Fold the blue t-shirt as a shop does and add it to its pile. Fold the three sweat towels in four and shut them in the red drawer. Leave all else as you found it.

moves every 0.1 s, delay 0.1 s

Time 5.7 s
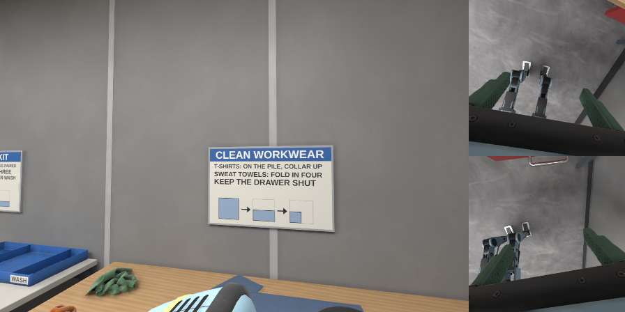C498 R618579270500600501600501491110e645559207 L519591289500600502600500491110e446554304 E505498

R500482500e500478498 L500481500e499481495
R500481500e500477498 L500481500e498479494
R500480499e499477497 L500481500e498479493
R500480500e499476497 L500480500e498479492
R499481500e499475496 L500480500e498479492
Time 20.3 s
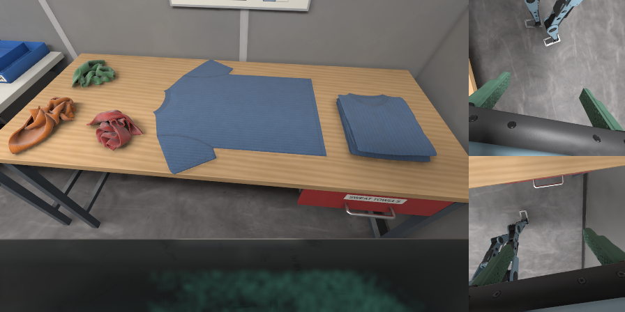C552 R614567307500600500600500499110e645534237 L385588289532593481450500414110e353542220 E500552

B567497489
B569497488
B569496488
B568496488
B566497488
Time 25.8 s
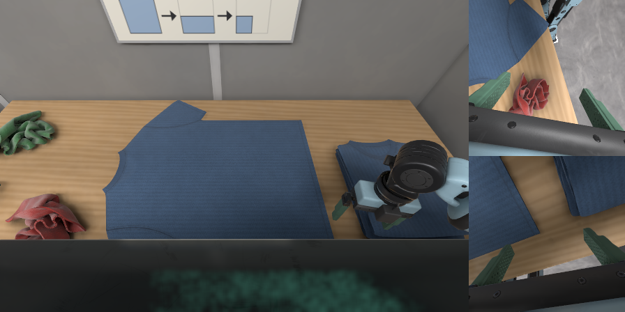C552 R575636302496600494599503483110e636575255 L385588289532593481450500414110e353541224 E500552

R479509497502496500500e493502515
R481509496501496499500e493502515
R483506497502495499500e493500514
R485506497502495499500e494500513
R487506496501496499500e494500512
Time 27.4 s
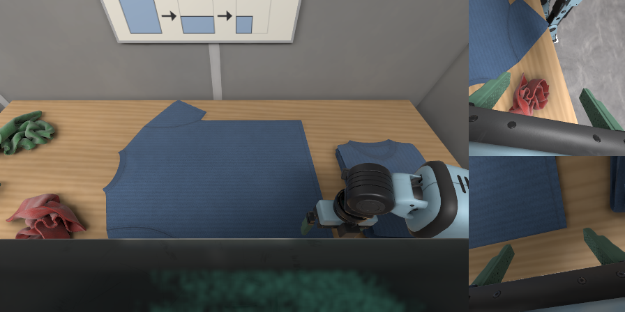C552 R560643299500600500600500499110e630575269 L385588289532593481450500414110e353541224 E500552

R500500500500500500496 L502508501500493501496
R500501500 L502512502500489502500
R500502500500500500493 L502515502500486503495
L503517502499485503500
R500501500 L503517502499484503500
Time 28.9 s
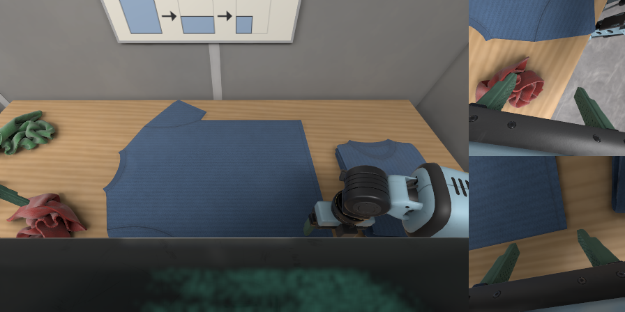C552 R560645299501600500600499499092e629576269 L389613293524597502525496403092e354541220 E500552

R500502500 L502517502500485503500
R500502500500500500497 L502517502499485503497
L503517501499485503500
R500501500500500500497 L503516501500484504500
R500502500 L503516501500484504500
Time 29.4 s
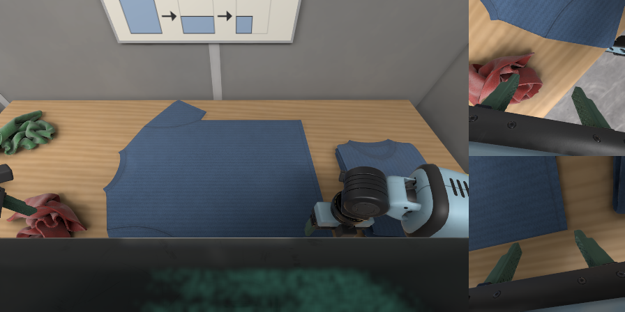C552 R560646299501600500600499499081e629576269 L390622293517598507551497414084e354542223 E500552

R500502500500500500497 L505517500499485503494
R500502500 L509517497499485502500
R500502500500500500495 L514516494499484502495
R500502500 L520516490498484502500
R500503500500500500495 L525516487497485502495
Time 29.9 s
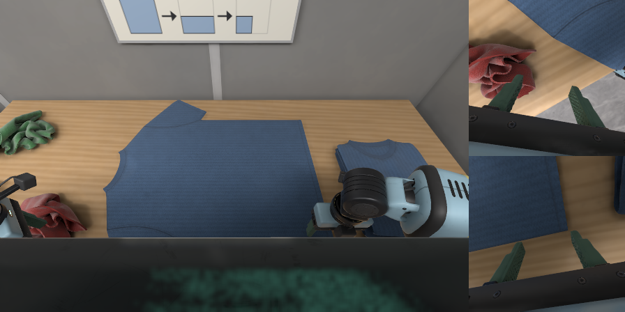C552 R560647299501600500600499498073e629577269 L395631292509599510574500433073e353544228 E500552

R500503500 L529517485496485502500
R500503500500500500495 L530516486496484502495
R500503500 L530516485496484501500
R500503500500500501495 L530516484497485501496
R500503500 L530516484497485502500
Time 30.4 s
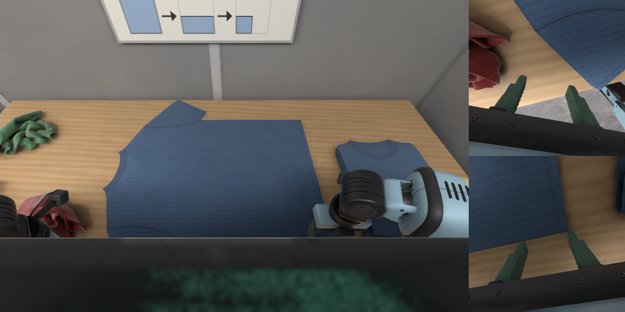C552 R560648299500600500600500499058e629577269 L411640284504600505590499457059e354552240 E500552

R500503501500500500496 L530516485497484502495
R500503500 L532515486497484501500e511524533
R500503500 L534513487497485501500
R500503500 L537511490498486500500
R500502501500500500496 L537509491499487500496
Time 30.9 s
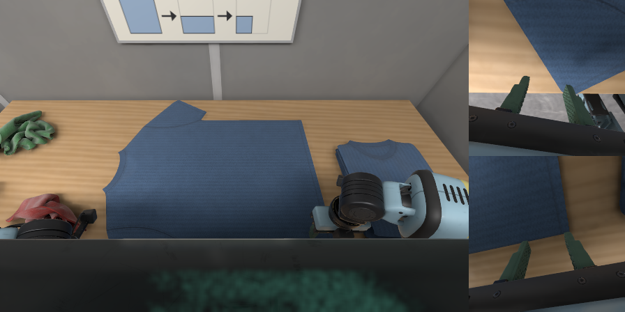C552 R560650299500600500600500499054e629578268 L428648276500600500599500484054e361566257 E500552

L531508493500489500500
L523505495500492500500
R500501499 L512502498500496500500
L504501499
R500500500
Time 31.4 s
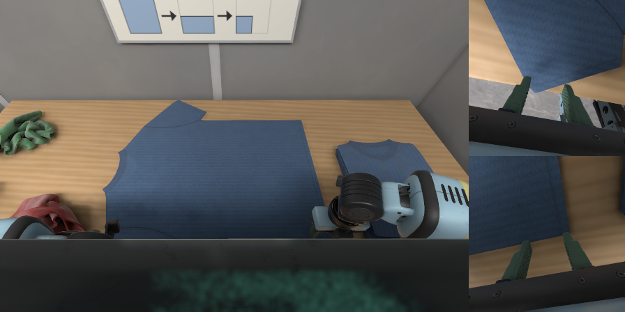C552 R560651299500600500600500499050e628578268 L441651273500600500600500499050e367575265 E500552

hold
R500501501 L499501501
R500506501 L498506501
R500512500 L497511500
R501514501 L496514500
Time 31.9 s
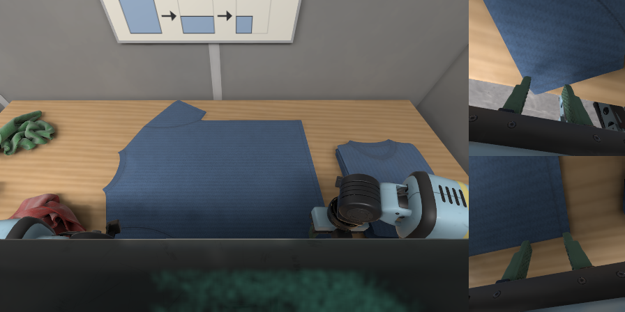C552 R560653299500600500600500499050e628579268 L440653273500600500600500498050e367576264 E500552

R501513501 L496513501
R500511501 L497511500
R500508500 L499508500
R500504500 L500505500
hold
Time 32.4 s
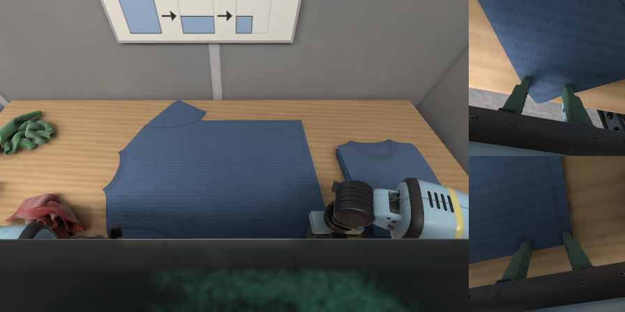C552 R560658299500600500600500499050e627581268 L439658273500600500600500498050e367577263 E500552

hold
R500501500
R500502500
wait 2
R500501500
R500502500
hold
R500502500
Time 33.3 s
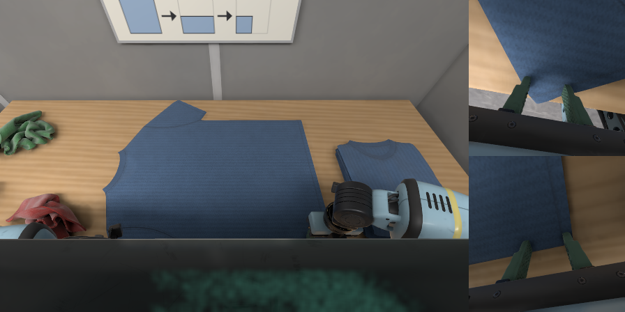C552 R560659300501600500600499499050e627582268 L439658274500600500600500498050e367577263 E500552

hold
hold
hold
L500503500
R500503500 L500504500
hold
L500505500
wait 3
R499503500500500501493 L500505500500500500493
R498503500
R498503500500500500490 L500504500500500500490
R497503500
R496503500499500501494 L499504500499499500492
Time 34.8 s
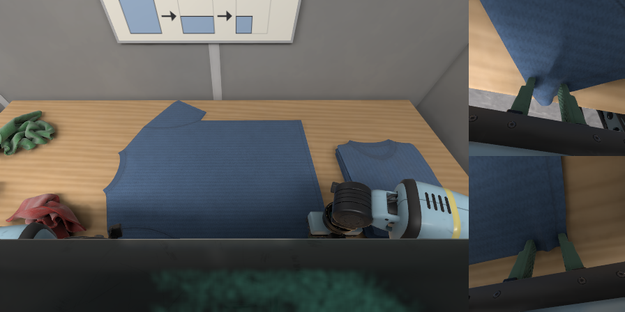C552 R559659300501600501600499499034e626582268 L439658274500600501600500498036e367577263 E500552

R496503500
R496503500500500500492 L499504500500500500493
R496503500
R496503500500500501493 L499504499500500501492
R496503500
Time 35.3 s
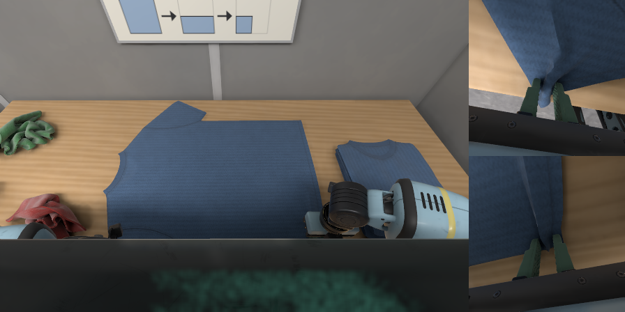C552 R558659300501600501600500499015e625583269 L439658274500600501600500499014e367577263 E500552

R496502499499500500494 L499504499499500500494
R496502499
R497503500500500500495 L499504500500500501495
R497502500 L499504500500500501500
R497502500
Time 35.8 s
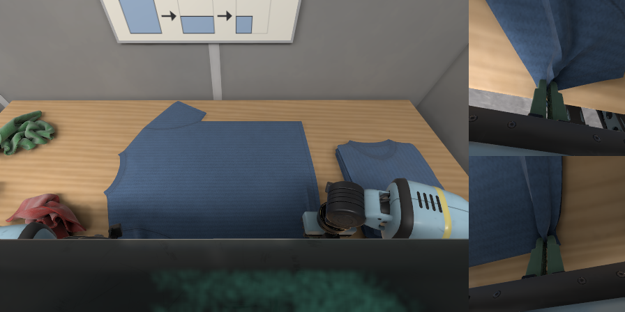C552 R556659300501600500600499499004e624584270 L439658274500600501600500499004e367577264 E500552

R497502500
hold
hold
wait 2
L499503500
R499499501499500501500 L499498501e500496503
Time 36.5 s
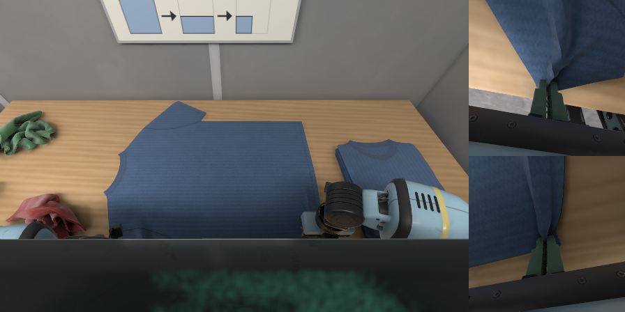C552 R556659300501600500600499499004e624584270 L439658274500600500600500499004e367577263 E500552

R499496501498500501500 L499491503
R499492503498500500500 L500481506499500500500
R499488503498500500500 L500474508
R498486504497500500500 L500472511498500500500
R499488504496500500500e499493508 L500473513
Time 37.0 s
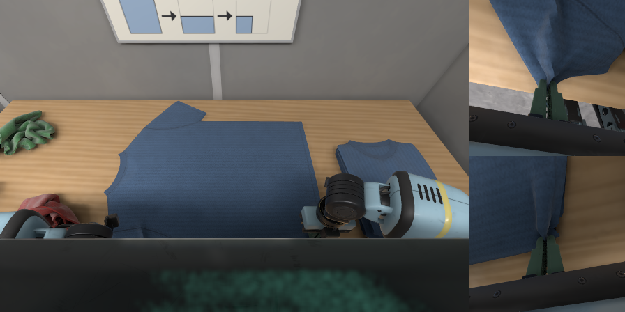C552 R555653301500600496600500498004e624582272 L439646278500600498600500499004e366572265 E500552

R500489506497499500500 L500475514
R500489506497499500500 L500476516499500500500
R500490507497500500500 L500477518498500500500
R500491508496500500500 L500478520
R501491509496500499500 L500480521499500500500
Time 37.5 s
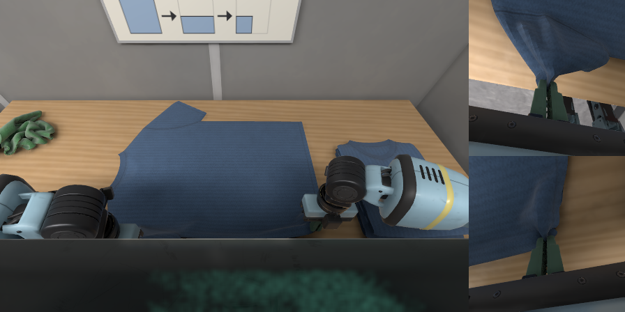C552 R555648305500600490600500499004e623579276 L439634286500600496600500499004e366566269 E500552

R500491509497500499500 L500481521498500500500
R500492509497500500500 L500481522
R500492509496500500500 L500482524499500501500e505489513
R500493510496500500500 L500483525499500501500
R500493511497500500500 L500484525499500500500
